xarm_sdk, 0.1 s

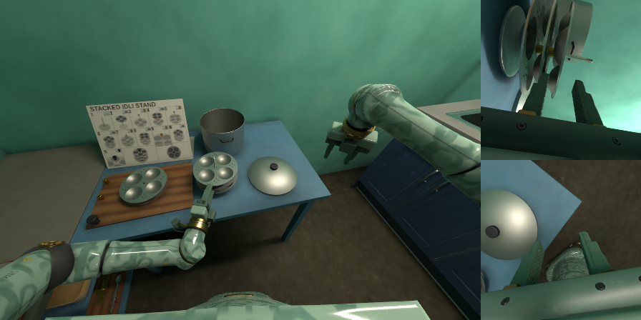R 485 -333 243, 14 -11 -98, -51 -86 2, 50. L 463 101 99, 98 -19 -1, 1 -1 100, 34. Base. Head -2 47. Camera 129 -3 624, 68 -2 -73, -3 -100 0
right.set_servo_cartesian([485.5, -333.3, 242.6, 178.6, -9.9, -30.2])
right.set_gripper_position(384)
left.set_servo_cartesian([462.6, 100.9, 99.1, 90.8, -0.5, 78.9])
left.set_gripper_position(260)
base.move(0.0, 0.0, 0.0)
head.move(-1.9, 47.0)

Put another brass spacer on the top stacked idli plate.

right.set_servo_cartesian([485.7, -333.1, 242.5, 178.6, -10.0, -30.2])
left.set_servo_cartesian([451.2, 136.1, 100.7, 95.4, -4.3, 79.2])
base.move(-0.1, 0.1, 0.0)
